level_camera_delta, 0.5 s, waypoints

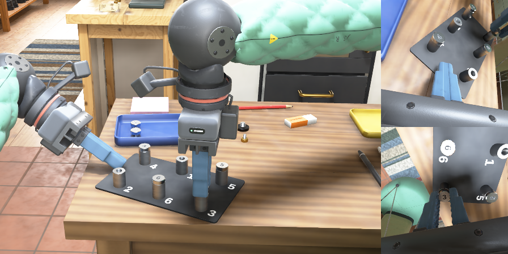R 20 361 576, 0 100 0, 15 0 99, 17. L -112 388 679, 80 58 -15, 2 -28 -96, 0. Camera 1227, 1 43 90, 100 -1 0

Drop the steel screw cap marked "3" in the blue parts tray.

R500500499500511500512 L500504499501501501500
